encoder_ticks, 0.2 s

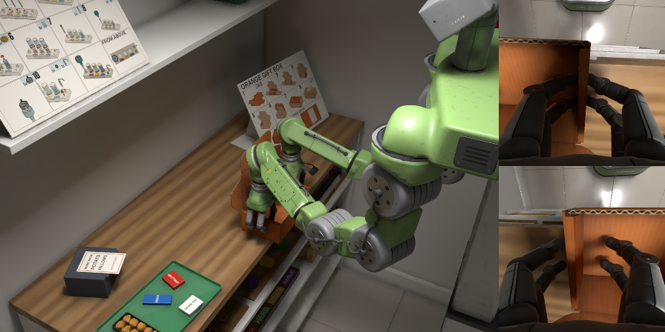R joints 1 -15 63 56 41 -131 -45, 494 -230 897, 0 -10 -99, -1 99 -10, 59, tips 19 -33 147, 18 42 149, -18 36 148, -18 -33 147. L joints -28 6 42 58 50 -134 -13, 498 -27 901, 0 -1 -100, 0 100 -1, 3, tips 18 11 142, 18 -9 141, -18 -9 141, -18 10 143. Torso joints 771. Base. Camera -57 1054 1961, 40 -72 -57, -88 -48 0
2058,1880,2760,2690,2520,561,1532,59,19,-33,147,18,42,149,-18,36,148,-18,-33,147,1727,2117,2529,2703,2613,528,1905,3,18,11,142,18,-9,141,-18,-9,141,-18,10,143,771,0,0,2048

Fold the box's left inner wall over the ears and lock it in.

2057,1847,2872,2671,2591,453,1602,78,19,-44,147,18,47,147,-18,45,147,-18,-44,147,1726,2112,2531,2706,2612,526,1906,0,18,-5,133,18,13,129,-18,12,130,-18,-18,124,771,0,0,2048
